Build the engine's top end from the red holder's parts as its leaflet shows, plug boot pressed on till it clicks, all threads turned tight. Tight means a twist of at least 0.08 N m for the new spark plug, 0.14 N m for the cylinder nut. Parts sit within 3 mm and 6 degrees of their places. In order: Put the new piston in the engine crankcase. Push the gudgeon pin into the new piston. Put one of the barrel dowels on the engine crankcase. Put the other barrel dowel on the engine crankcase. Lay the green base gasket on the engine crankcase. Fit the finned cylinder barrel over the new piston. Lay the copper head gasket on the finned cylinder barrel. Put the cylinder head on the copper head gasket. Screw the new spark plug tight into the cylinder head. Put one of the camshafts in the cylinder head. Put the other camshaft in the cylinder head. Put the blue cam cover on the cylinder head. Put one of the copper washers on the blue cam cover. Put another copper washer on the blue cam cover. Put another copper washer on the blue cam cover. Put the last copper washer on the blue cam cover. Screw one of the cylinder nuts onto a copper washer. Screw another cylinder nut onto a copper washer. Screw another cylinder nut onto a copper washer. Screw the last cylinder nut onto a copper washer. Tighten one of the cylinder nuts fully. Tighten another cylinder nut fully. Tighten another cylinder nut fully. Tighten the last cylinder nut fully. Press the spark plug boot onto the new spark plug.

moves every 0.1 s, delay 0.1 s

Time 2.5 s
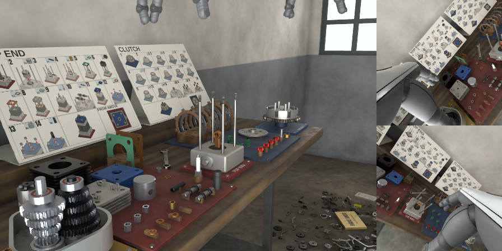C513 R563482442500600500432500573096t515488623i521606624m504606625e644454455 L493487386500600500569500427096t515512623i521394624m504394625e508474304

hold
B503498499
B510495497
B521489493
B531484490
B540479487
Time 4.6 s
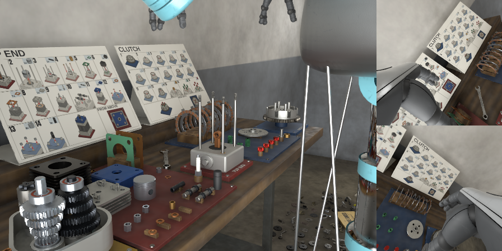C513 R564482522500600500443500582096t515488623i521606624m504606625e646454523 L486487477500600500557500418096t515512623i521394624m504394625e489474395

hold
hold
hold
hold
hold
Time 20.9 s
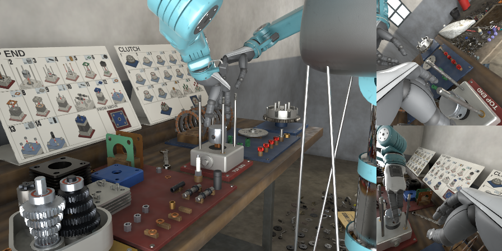C513 R531529524486586451402481495021t515529625i521565625m504565625e604463505 L518548483499600500445500416070t515512623i516398625m506456574e497482395

Re515524499 Le495504499
Re514525500 Le494507499
Re514525501 L500499500e494510498
Re513526502 Le494512498
Re512526502 Le493513498
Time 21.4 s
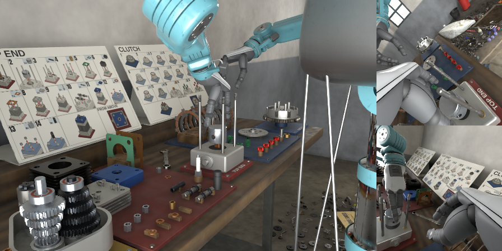C513 R531529524486586451402482495021t515529625i521565625m504565625e611477505 L518548483499600500445500416070t515512623i516398625m506456574e494487394

R500499500e510526503 Le493514499
Re509525504 Le493515499
Re508524504 Le493515500
Re506523504 Le493515500
Re505522505 Le493515500
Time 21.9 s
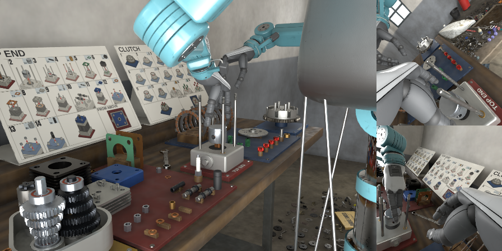C513 R531529524486586451402482495021t515529625i521565625m504565625e616490507 L518548483499600500445500416070t515512623i516398625m506456574e490495394

Re505521505 Le493515501
R500500500e504519505 Le493514501
Re502516504 Le494513501
Re502514504 L500501500e496511501
Re501511503 Le496509501
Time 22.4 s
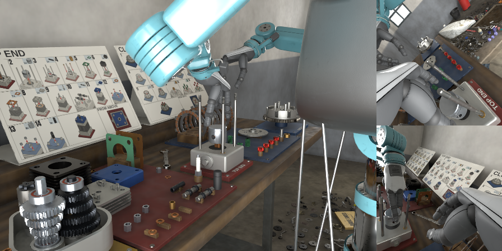C513 R531529524486586451402482495021t515529625i521565625m504565625e618500509 L518548483499600500445500416070t515512623i516398625m506456574e487502394

R500501500
Re500505501 Le498504501
L500501500
hold
hold
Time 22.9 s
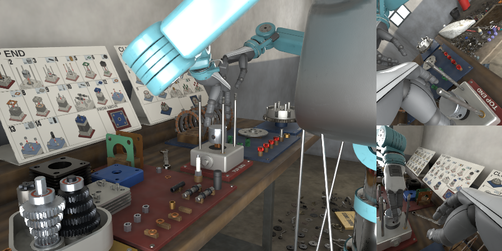C513 R531529524486586451402481495021t515529625i521565625m504565625e618502510 L518548483499600500445500416070t515512623i516398625m506456574e486504395

hold
hold
hold
L495492492t500493502i499502501
L489483482t500487502i499508501
L483475474t500484501i500512500
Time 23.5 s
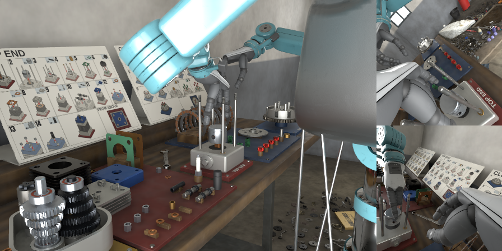C513 R531529524486586451402481495021t515529625i521565625m504565625e618502510 L516545479499600500445500416063t515507624i515401626m506456574e484502391

L480471469t500488500i500511500
L477470465t500491499i500509499
L474473465500498499500t500489500i500511500
L471485469501490495500t500486500i500512500
L469500474501481491500t500488500i500512500
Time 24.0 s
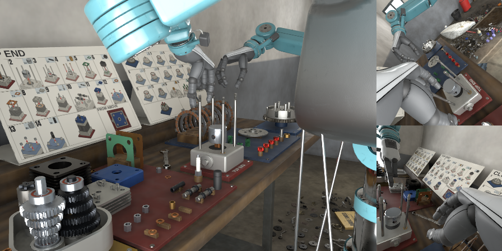C513 R531529524486586451402481495021t515529625i521565625m504565625e618502510 L503531462502600501451502413035t515488624i515419625m506456574e477487371

L468516480502474488500t500490500i500512500
L468526485503469486500t500492500i500512500
L471532485503467485500t500492500i500507500
L475533482503467486500t500492500i500506500
L481534478503467486500t500498499i500505499
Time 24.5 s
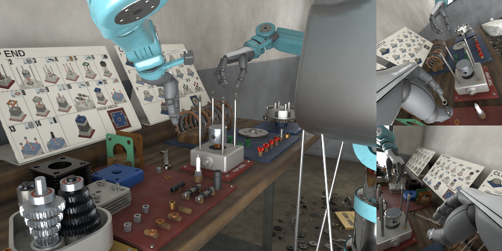C513 R531529524486586451402481495021t515529625i521565625m504565625e618502510 L488544452524596513507512401014t515474624i515433626m506457574e480478354

L487533475503468486500t501490497i502514496m500500498
L494530475503471487500t500498500i500501500m500500501
L499527475503474488500t501493499i501506499m500500499
L501527475502473488500t500504502i499494502m500500501e541534469
L501528473502470487500t499500500i499500500
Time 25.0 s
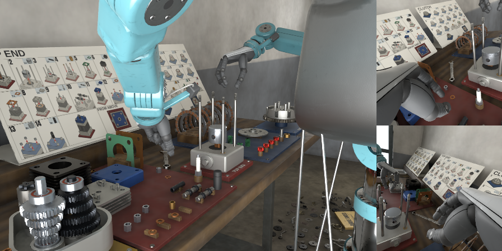C513 R531529524486586451402481495021t515529625i521565625m504565625e618503510 L485559440534588534559509420004t516468623i516441624m506457573e491484341

L501528475502471488500t499503501i499495501
L501527480501478491500
L501521489501487494500
L501511496
L501503499500499500500
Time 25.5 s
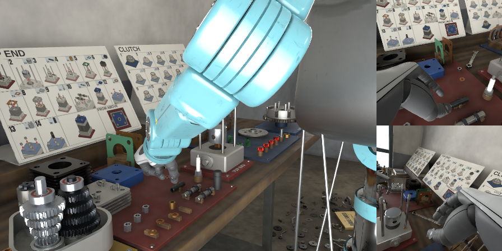C513 R531529524486586451402481495021t515529625i521565625m504565625e618503510 L485571432532581548583500444009t515471624i515437625m506457574e511498335

hold
hold
L503509506
L506518512
L507520513
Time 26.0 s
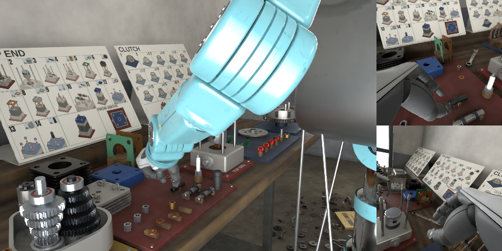C513 R531529524486586451402481495021t515529625i521565625m504565625e618503510 L487575434532582548583500444009t515471624i515437625m506457574e513502337

L506516510
L504509505
hold
L501502500
hold
Lt499497500i500502500
Lt499495500i500504500
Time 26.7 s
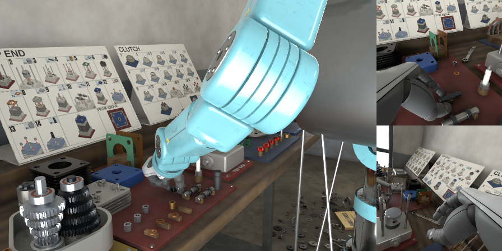C513 R531529524486586451402481495021t515529625i521565625m504565625e618503510 L488579437532582548583500444009t516470624i515437625m506457574e515506340

Li500504500
Lt499495500i500505500
Lt499494500i501505500
Li500501500
Lt499497499i500501499
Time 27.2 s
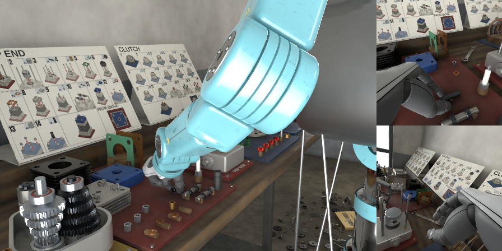C513 R531529524486586451402481495021t515529625i521565625m504565625e618503510 L488578437532582548583500444002t516466625i516442626m506457574e515506340

Lt499493497i501507497m500500499
Lt500487495i502513495m500500497
Lt500483494i503516494
Lm500500497
Lm500500497
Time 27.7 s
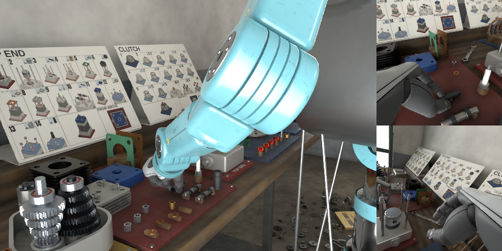C513 R531529524486586451402481495021t515529625i521565625m504565625e618503510 L488579437532582548583500444000t517464624i516443625m506456571e515507340

Lm500500497
Lm500500497
hold
L500499499m500500497
L501490501
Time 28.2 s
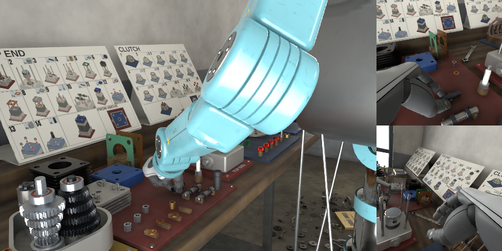C513 R531529524486586451402481495021t515529625i521565625m504565625e618503510 L488579437532582548583500444000t516464624i517443625m506456567e515506340

L503479503501500501500t500487496i501513496m500500497
L506469509502500504500t501492498i501508498m500500497
L511464515504500506500t502494498i501507498m500499498
L514462521505500507500t502493498
L517464526506500508500
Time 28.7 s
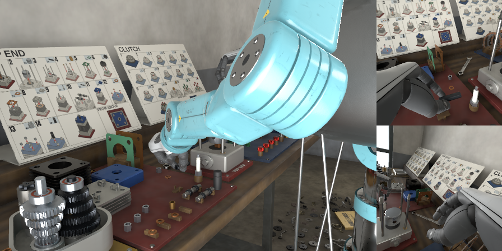C513 R531529524486586451402481495021t515529625i521565625m504565625e618503510 L493563443526582552583509444001t516465624i516443625m506455564e524509338

L521475533506499509500
L525490537506499509500
L524501536505500508500
L521507533505500506500
L518509527504500504500
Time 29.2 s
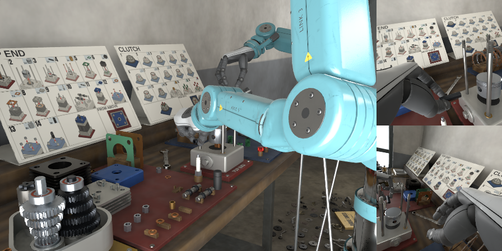C513 R531529524486586451402481495021t515529625i521565625m504565625e618503510 L504557462513579560580527447001t516465625i516443625m506455564e543522352

L514507520503500503500
L507504511501500502500
L503502503
hold
hold
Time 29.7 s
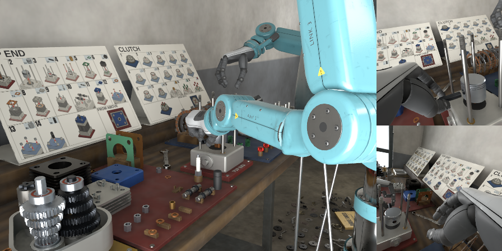C513 R531529524486586451402481495021t515529625i521565625m504565625e618503510 L508559467511578562580531448001t516465625i516443625m506455564e549524358

hold
hold
L499500499
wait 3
L500500501501500500500
L500500502503500498500
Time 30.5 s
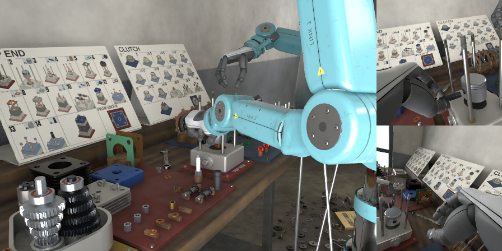C513 R531529524486586451402481495021t515529625i521565625m504565625e618503510 L507559467511578562580531448001t516465625i516443625m506455564e548524357

L501500504504500498500
L502500505
L503499505t503492498
L504500505
L503500504
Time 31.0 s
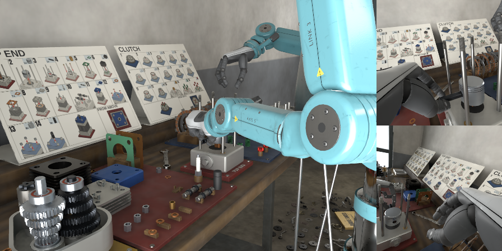C513 R531529524486586451402481495021t515529625i521565625m504565625e618503510 L508559469512575565580531449001t517465625i516443625m506455564e549525359

L503500505
L500500500t502490497i501508497
L499500498t502489497
Lm500500499
Lt501490497
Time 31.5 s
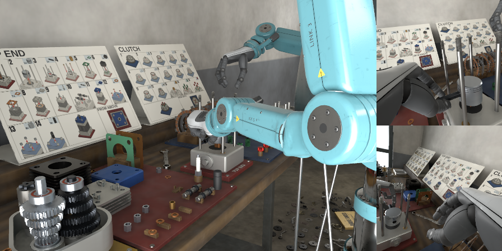C513 R531529524486586451402481495021t515529625i521565625m504565625e618503510 L509559470512575565580531449001t518465625i516443625m506455564e549525359

Li501509497
hold
L499500498t500493498i501507498
L496500494
L495499492m500500501
L497499495
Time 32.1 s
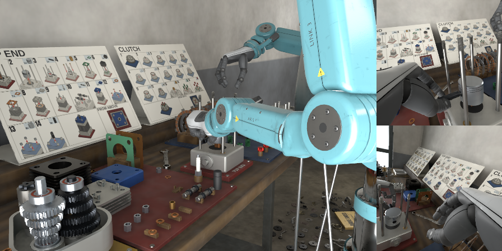C513 R531529524486586451402481495021t515529625i521565625m504565625e618503510 L508559468512575565580531449001t517464625i516442625m506455563e548524357

L499500499
hold
L500500500
L500500500499501500500
L501500502499503500500
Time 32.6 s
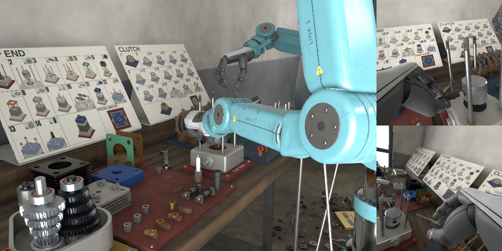C513 R531529524486586451402481495021t515529625i521565625m504565625e618503510 L507559467512576564580531448001t517464625i516442626m507455564e547524357

L502500504499505501500
L503501504
L503500504499501500500
L504500504
L503500504
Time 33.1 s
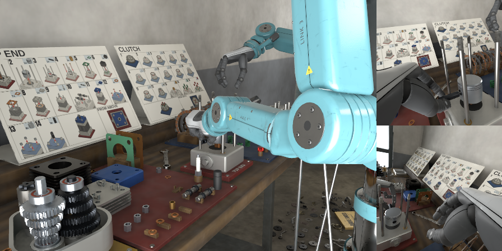C513 R531529524486586451402481495021t515529625i521565625m504565625e618503510 L509559469515577562577531444001t517464625i516442626m507455564e544524358

L502500504
L502500505
L504500506i501509497
L500500499t502490497i502511496
Lm500500499
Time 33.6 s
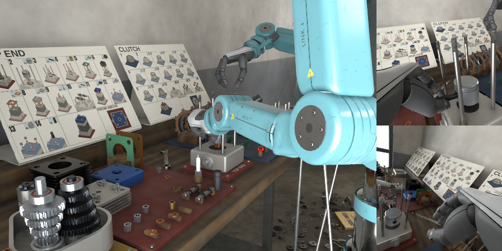C513 R531529524486586451402481495021t515529625i521565625m504565625e618503510 L509559471515577562577530444001t516464624i516442625m507455564e545525359

Lt501490497
hold
hold
hold
L496500494t500493498i501507498
L493500490
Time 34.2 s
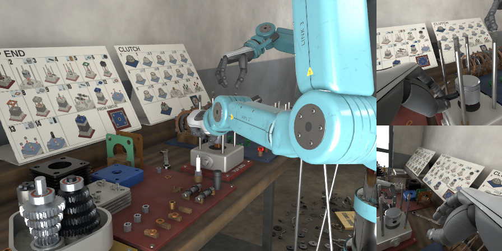C513 R531529524486586451402481495021t515529625i521565625m504565625e618503510 L509559469515577562577530444001t517464625i516443625m507455563e544524357

L495500492m500500501
hold
hold
hold
hold
hold
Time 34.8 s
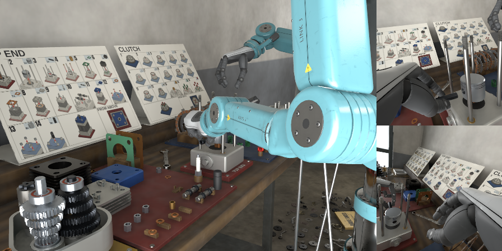C513 R531529524486586451402481495021t515529625i521565625m504565625e618503510 L507560467515577562577530444001t516464625i516442626m507455564e543523356

L500500501502500499500
L501500502504500498500
L502500503504500498500
L503500504
L503500505501500499500
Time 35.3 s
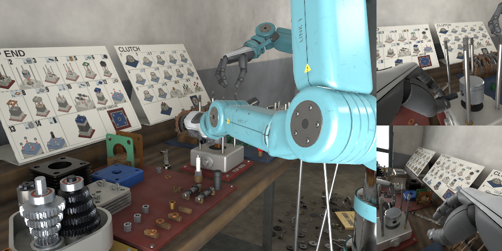C513 R531529524486586451402481495021t515529625i521565625m504565625e618503510 L508559469517573566578531446001t516464625i516442626m507455564e543524356

L503500505
L504500505
L504500505
L503500504
L502500504
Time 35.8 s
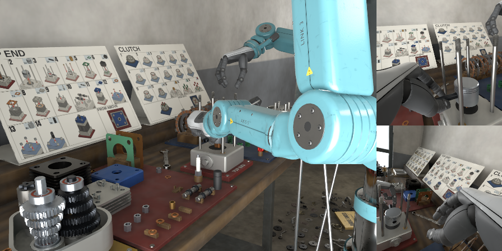C513 R531529524486586451402481495021t515529625i521565625m504565625e618503510 L510559471517573566578531446001t516464625i516442626m507455564e545525358

L503500505
L503500505
L503500505
L503500505
L504500505
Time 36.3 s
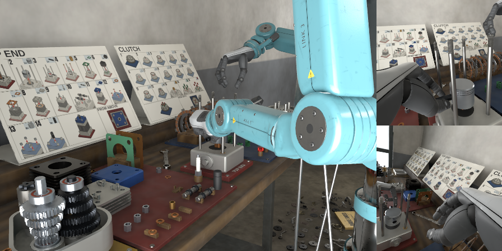C513 R531529524486586451402481495021t515529625i521565625m504565625e618503510 L511559474517573566578531446001t516464625i516442626m507455564e546526361

L504500504
L503500504
L503500505
L502500504
L500500500
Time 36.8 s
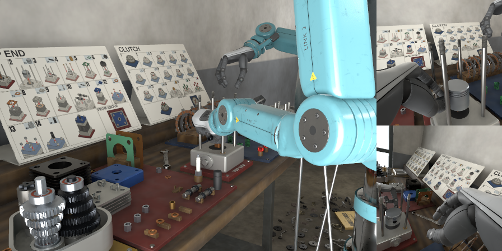C513 R531529524486586451402481495021t515529625i521565625m504565625e618503510 L513559476517573566578531446001t516464624i516442626m507455564e548526363

Lt502492498i501510497
Lm500500499
hold
Lt502491497
hold
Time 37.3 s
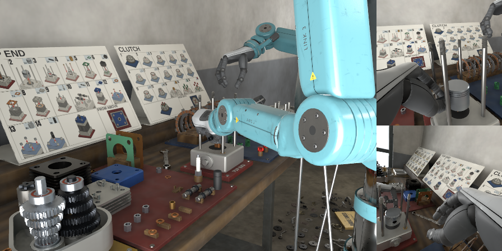C513 R531529524486586451402481495021t515529625i521565625m504565625e618503510 L513559476517573566578531446001t516465625i516443626m507455563e547526363

Lt501492497i501508497
Lt501493498i501507498
L497500495m500500501
L491500486
L487500481
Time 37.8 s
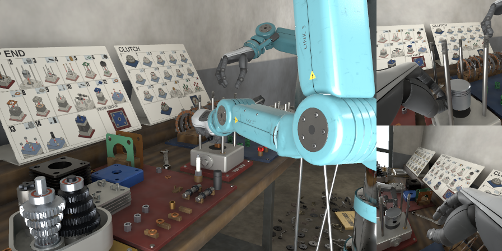C513 R531529524486586451402481495021t515529625i521565625m504565625e618503510 L511559473517573566578531446001t517465624i516442626m507455563e546525360

L487500480
L490499486
hold
hold
L500500500
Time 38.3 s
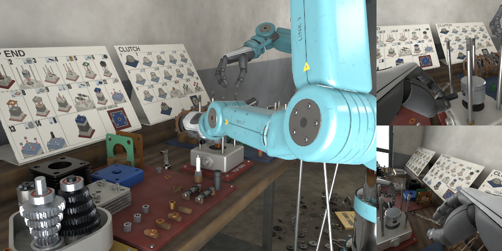C513 R531529524486586451402481495021t515529625i521565625m504565625e618503510 L507559467517573566578531446001t517465624i516443626m507455563e542523355

hold
L500500500
L501500502
L503500504
L503500505
L503500504
L503500504
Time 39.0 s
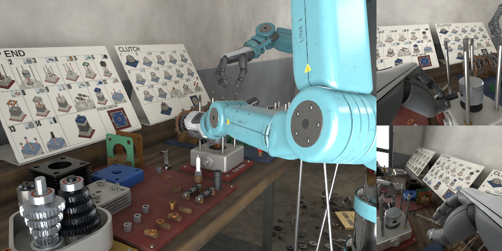C513 R531529524486586451402481495021t515529625i521565625m504565625e618503510 L508559469517573566578531446001t517465624i516443626m507455563e543524356

L503500504
L503500504
L503500504
L503500504
L503500505
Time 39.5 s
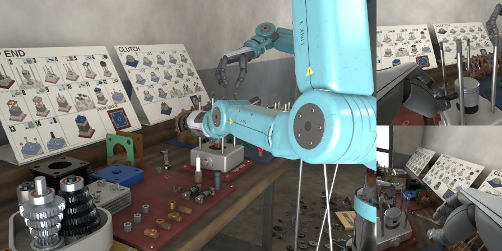C513 R531529524486586451402481495021t515529625i521565625m504565625e618503510 L510559471517573566578531446001t517465624i516443626m507455563e545525358

L503500505
L503500504
L502500504
L502500504
L503500504
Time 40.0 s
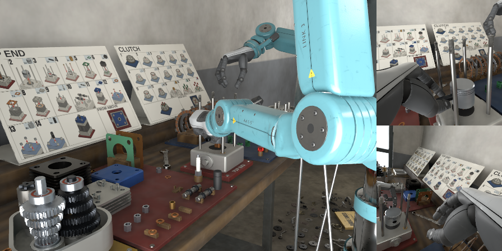C513 R531529524486586451402481495021t515529625i521565625m504565625e618503510 L511559474517573566578531446001t517465624i516443626m507455563e546525361

L503500504
L503500504
L503500504
hold
hold
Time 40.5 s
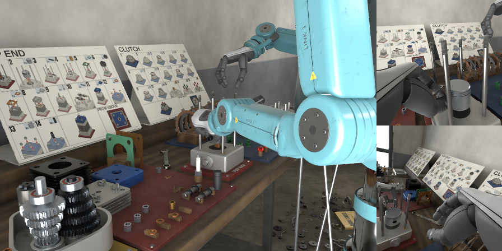C513 R531529524486586451402481495021t515529625i521565625m504565625e618503510 L513559476517573566578531446001t517465625i516443626m507455563e548526363

hold
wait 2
L500500501
hold
hold
Lt500494498
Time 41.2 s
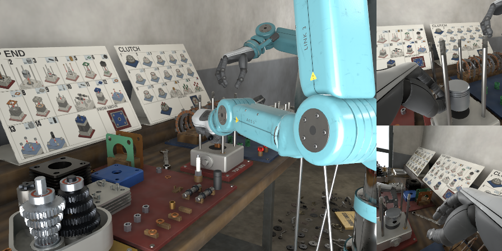C513 R531529524486586451402481495021t515529625i521565625m504565625e618503510 L513559476517573566578531446001t517465625i516443626m507455563e548526363

Lt500497499i500504499
Lt501500500i500499500
Lt500501500
Lt500502500i500498500
L501500500t500503500i500498500
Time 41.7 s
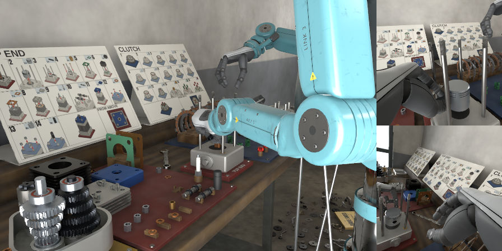C513 R531529524486586451402481495021t515529625i521565625m504565625e618503510 L513559476517573566578531446003t516466625i516441626m507455564e547526363

Lt500504500i499497500
Lt501505500i500497500
Lt501506500
Lt502507501i500498500
Lt502507501
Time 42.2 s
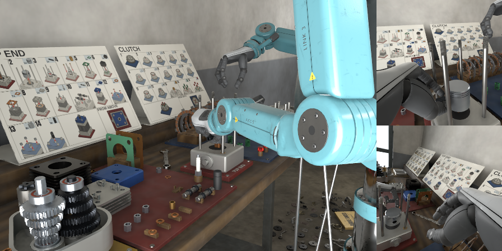C513 R531529524486586451402481495021t515529625i521565625m504565625e618503510 L512559476517573566578531446007t516468624i516437626m507455564e547526363

Lt502507501
L501500499t502508501
L500500496
L498500494
L496501493
L495501492t502502501
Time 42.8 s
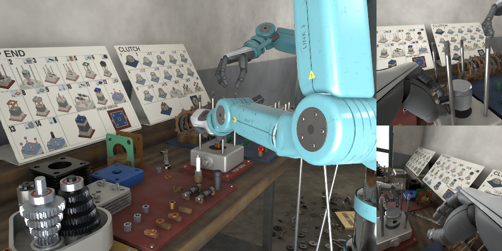C513 R531529524486586451402481495021t515529625i521565625m504565625e618503510 L511559474517573566578531446014t517475625i515437626m507455564e546525361

L496500494t499496500m500500502
L498500497t498494500m500501507
Lm500500505
Lm500503505
Li500502500m499500505
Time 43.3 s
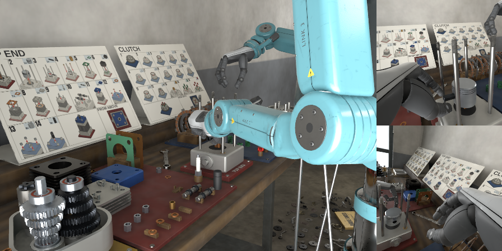C513 R531529524486586451402481495021t515529625i521565625m504565625e618503510 L510559472517573566578531446009t516470625i515436626m507456569e545525359

L501500499t499494500i500507500m499500505
L503502499
L504502500t500494499i501507499
L504501502t500494499i501506499
L504501504i501506498
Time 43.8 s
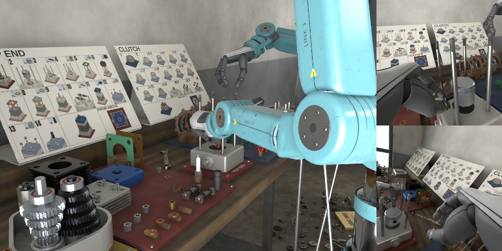C513 R531529524486586451402481495021t515529625i521565625m504565625e618503510 L512560472517573566578531446001t515465625i516442626m506456574e547525359

L504501505t501491497i502511496m500500498
L504500505t502487495i503516494m501500497
L504500505t502485494i503518493
L500500500m500500497
Lm500500497
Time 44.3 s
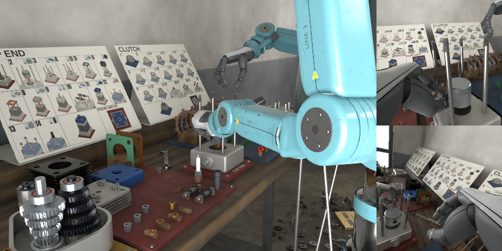C513 R531529524486586451402481495021t515529625i521565625m504565625e618503510 L512560474517573566578531446000t514462623i516443626m507456571e547525361

Lt503488496m500500497
L503500500t502493497m500500497
Lm500500497
Lm500500497
Lt502493498
Lt502497499i502510496m500500499
L502500501500500500500t501505502i500500499m500501503
